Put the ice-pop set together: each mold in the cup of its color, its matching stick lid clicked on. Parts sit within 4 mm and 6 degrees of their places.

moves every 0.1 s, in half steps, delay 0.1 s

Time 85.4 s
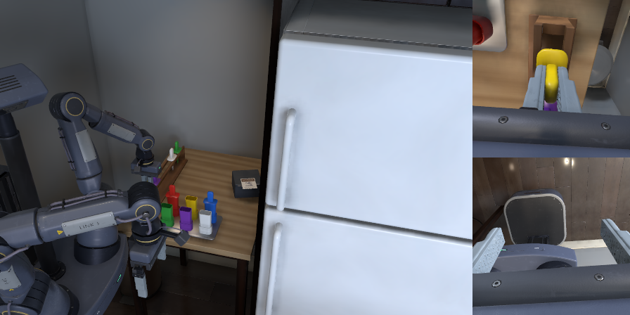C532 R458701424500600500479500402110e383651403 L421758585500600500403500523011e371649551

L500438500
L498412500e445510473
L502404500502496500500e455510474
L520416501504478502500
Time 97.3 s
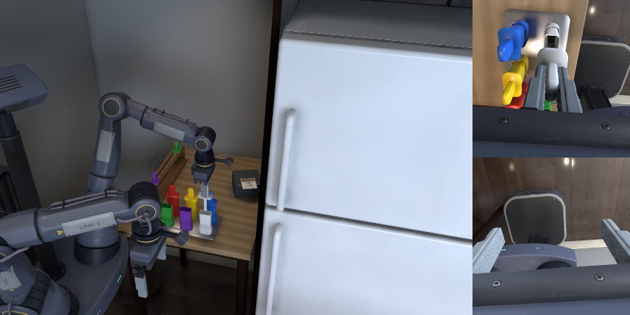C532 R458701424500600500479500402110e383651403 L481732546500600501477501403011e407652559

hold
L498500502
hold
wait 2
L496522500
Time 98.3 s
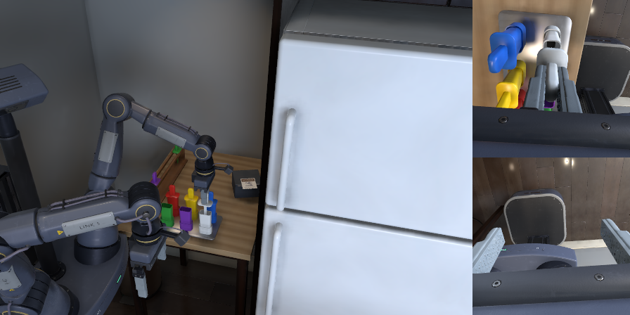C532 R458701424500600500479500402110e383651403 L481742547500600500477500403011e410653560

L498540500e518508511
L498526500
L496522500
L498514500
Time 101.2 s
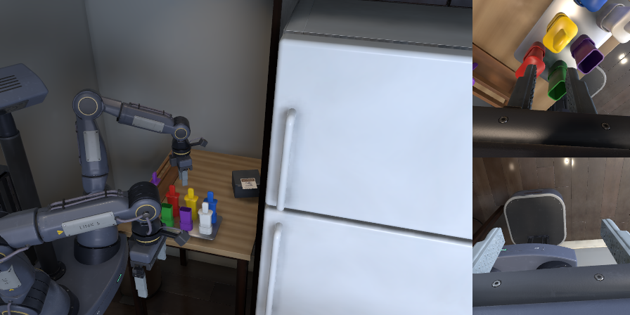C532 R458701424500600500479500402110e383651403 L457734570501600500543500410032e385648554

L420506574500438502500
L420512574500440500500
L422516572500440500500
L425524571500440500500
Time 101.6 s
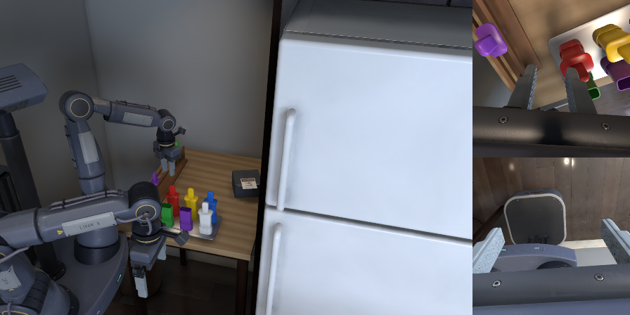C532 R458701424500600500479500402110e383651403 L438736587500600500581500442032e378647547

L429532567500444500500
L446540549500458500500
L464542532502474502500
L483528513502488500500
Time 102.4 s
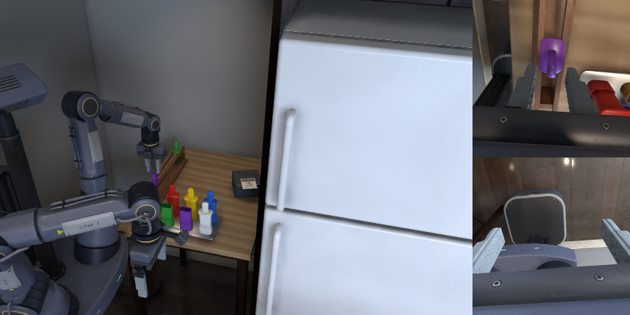C532 R458700424500600500479500402110e383651403 L424746601500600500597500478032e383647548

hold
hold
L500500498
hold
hold
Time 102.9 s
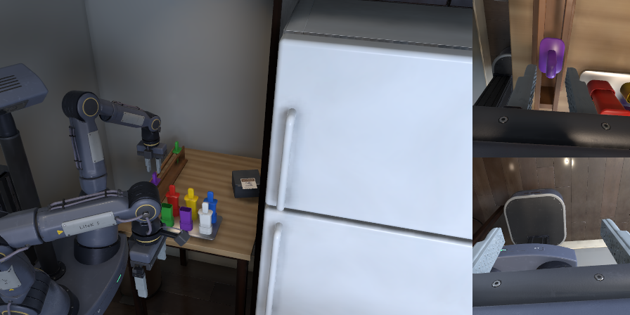C532 R458701424500600500479500402110e383651403 L425746601500600500597500477032e383647548

hold
L498514498
L498530498
L498536498
L498534500
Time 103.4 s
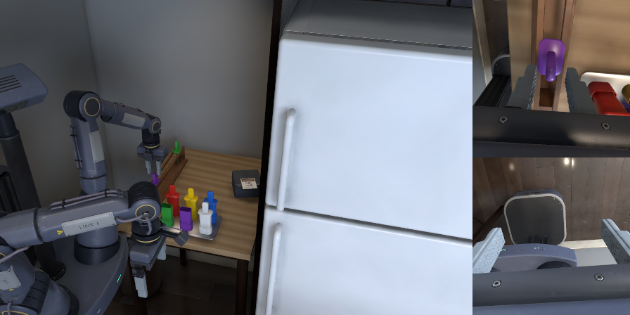C532 R458701424500600500479500402110e383651403 L425749600500600500597500477032e384647549

L498534500
L498532500502500500474
L498520500
L498508500500500500500
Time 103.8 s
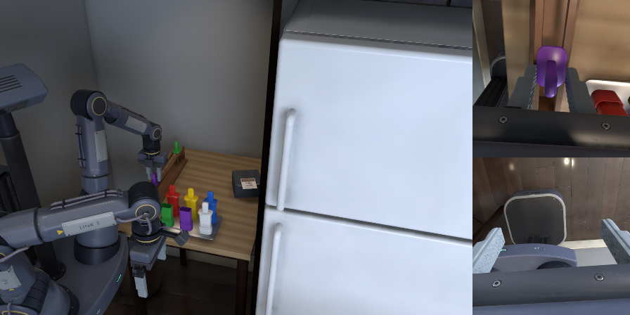C532 R458701424500600500479500402110e383651403 L425757600500600500597500477032e389647553

hold
hold
hold
hold
L498470500
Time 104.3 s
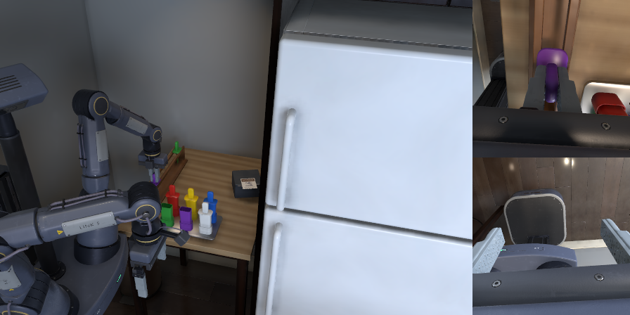C532 R458701424500600500479500402110e383651403 L425758600500600500597500477011e389648553

L498440500
L496416498
L498402496500504500500
L506396490498518502500
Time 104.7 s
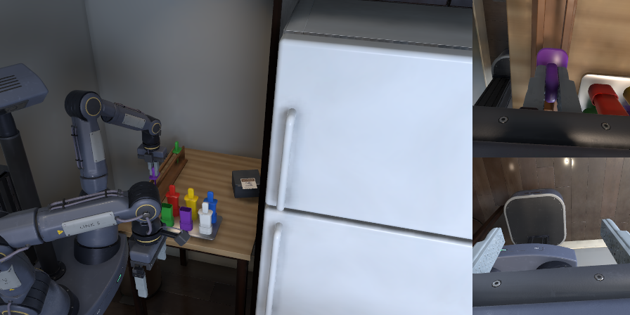C532 R458701424500600500479500402110e383651403 L425744600500600500597500477011e380646546

L515400481496532502500e473500479
L525414469494544502500
L536430458492552502500
L544446450492558500500
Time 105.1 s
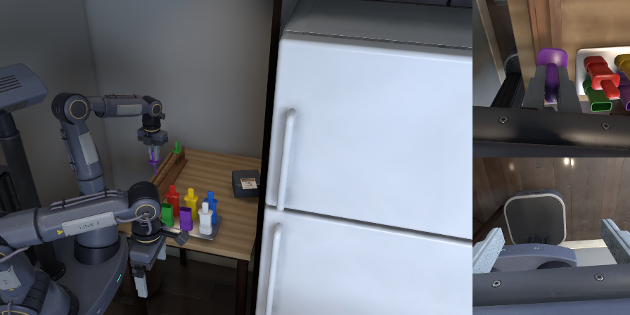C532 R458701424500600500479500402110e383651403 L428726597499600498591500458011e376647543

L547458446494558500500
L549468440494558500500
L549476436494556500500
L549484436496556498500
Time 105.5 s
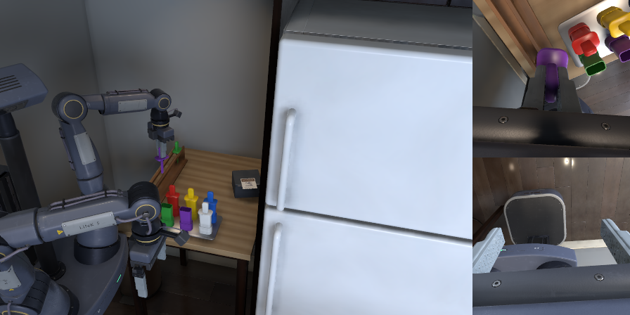C532 R458701424500600500479500402110e383651403 L439716584496600494561498421011e375647548

L547490434498556498500
L549498432500556496500
L549506428500556496500
L550516426502556496500
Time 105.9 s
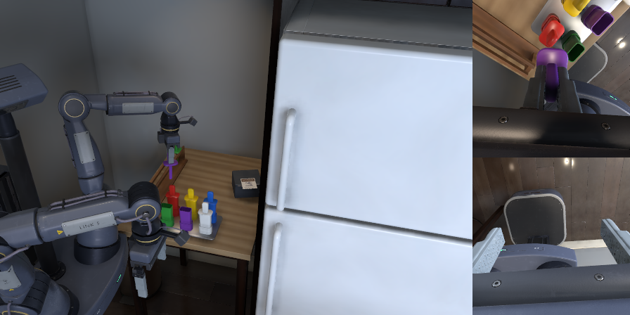C532 R458701424500600500479500402110e383651403 L449715571496600495530496405011e377648551

L546528426504556494500
L541546430504552492500
L533558439504542492500
L520560463502526496500
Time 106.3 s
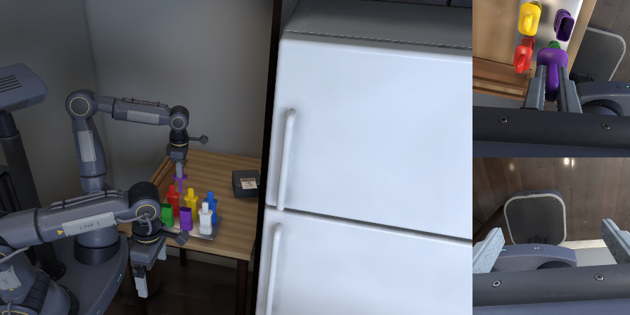C532 R458701424500600500479500402110e383651403 L460723555498600500486499401011e385649556

L509552482502512498500
L502528494500504498500
L498508498
hold
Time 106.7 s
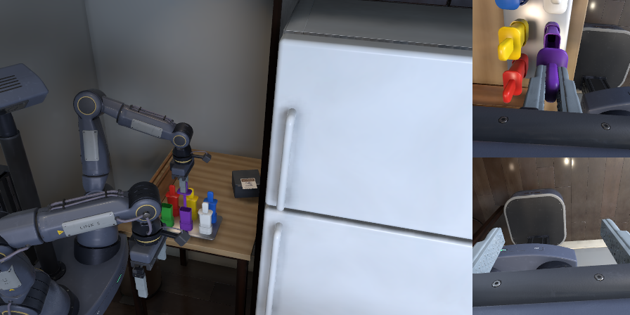C532 R458701424500600500479500402110e383651403 L462732551500600501477501403011e388649557

hold
hold
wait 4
L496524502
L498550502
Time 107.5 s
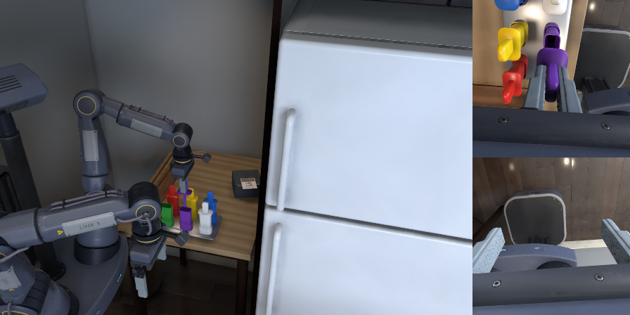C532 R458701424500600500479500402110e383651403 L462732551500600501477501403011e388649557

L498566502
L498566502
L496556500
L498542500
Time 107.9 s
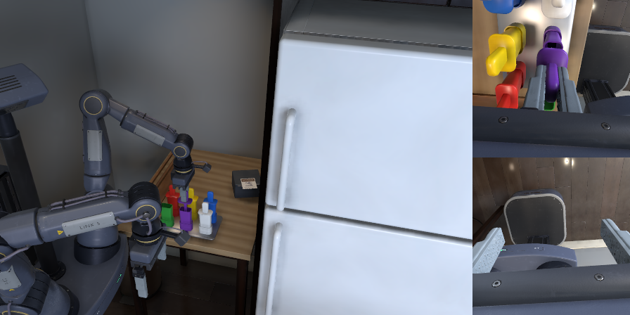C532 R458701424500600500479500402110e383651403 L462745551500600501477500403011e394649558

L498530500
L498522500
L498514500
L498512500
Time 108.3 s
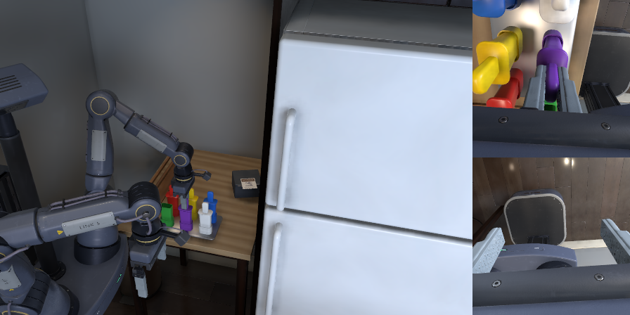C532 R458701424500600500479500402110e383651403 L462751551500600501477501403011e397650558

L498514500
L496518502
L496518502
hold
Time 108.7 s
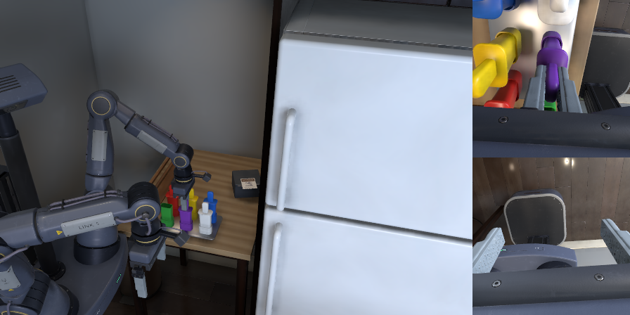C532 R458701423500600500479500402110e383651403 L462752551500600500477500403011e398650559

hold
L496510502500498500521
L496502502
L498500502
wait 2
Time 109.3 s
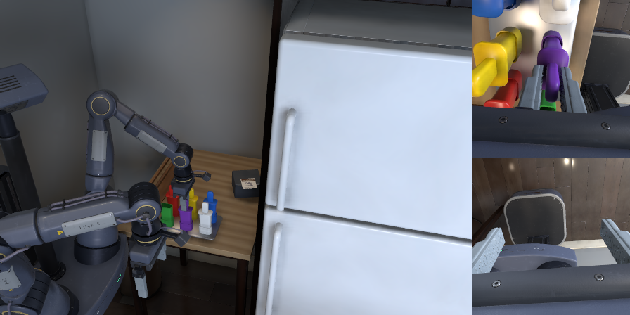C532 R458701424500600500479500402110e383651403 L462752551500600500478500402025e397650558

hold
hold
hold
L498468500
L498438504500498500500
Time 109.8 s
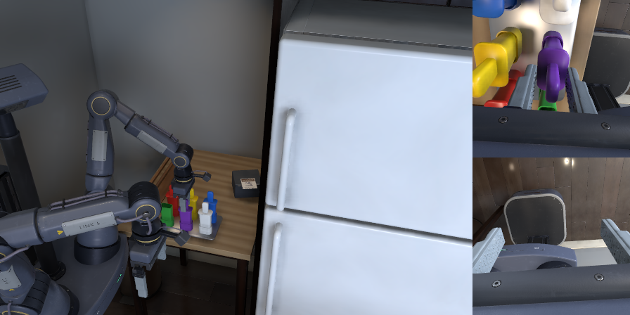C532 R458701424500600500479500402110e383651403 L462750551500600500478500402032e396649558

L497424528502484506500
L497432558501466512500
L502448588501454512500
L503468604502450510500
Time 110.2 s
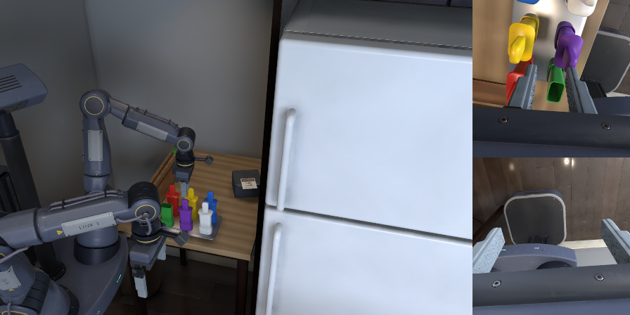C532 R458701424500600500479500402110e383651403 L462736562494600500498500400032e393649557

L503482612502450506500
L501488616502452504500
L499492616502454502500
L497494614502456500500
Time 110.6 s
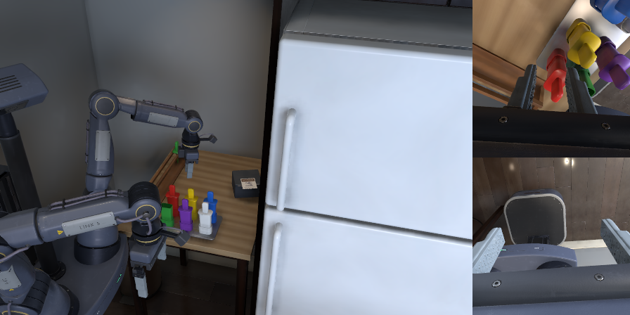C532 R458701424500600500479500402110e383651403 L463734583491600498529501404032e397650559

L493496614502458500500
L487498610502460500500
L483500611502460498500
L479502611502460498500
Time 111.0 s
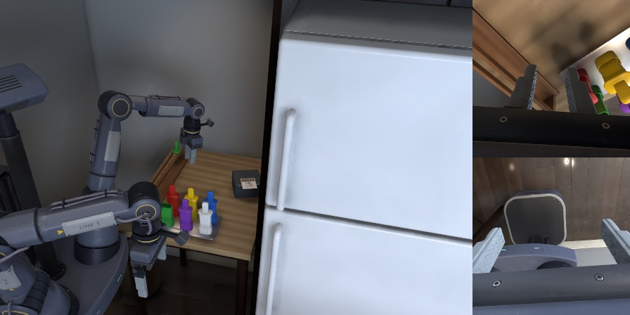C532 R458701424500600500479500402110e383651403 L461733610492600496560502420032e407654564

L475504609504462496500
L471506609504462496500e526532543
L465508608504462496500
L461510604504462496500
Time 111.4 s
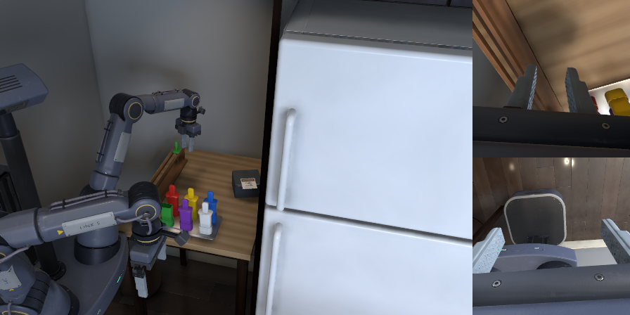C532 R458701424500600500479500402110e383651403 L455735634495600496580502440032e414660573

L459512602504462496500
L453516602504462496500
L451524596506464496500
L450530588506466496500
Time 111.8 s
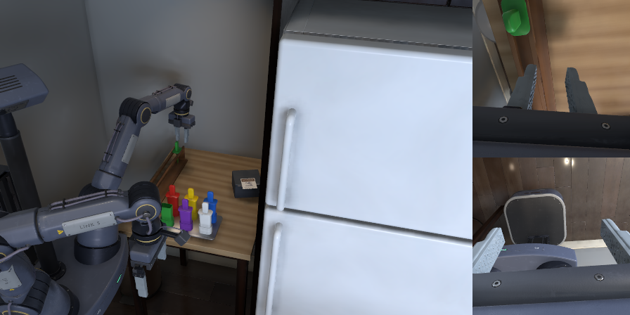C532 R458700424500600500479500402110e383651403 L447738652498600497592501461032e417668581

L459534564504474496500
L472534541504484498500
L487522517
L496508504
